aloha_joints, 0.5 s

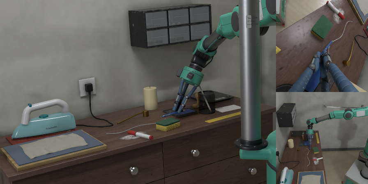R joints -29 47 49 18 32 76 -28, 758 576 50, -36 39 -85, -62 58 53, 12. Torso joints 164. Camera -1256 156 631, 93 28 -23, 27 -96 -7
[-0.504, 0.822, 0.861, 0.320, 0.562, 1.328, -0.495, 0.10, 0.164]

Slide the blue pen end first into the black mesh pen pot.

[-0.559, 0.559, 0.963, 0.397, 0.153, 1.124, -0.527, 0.07, 0.164]
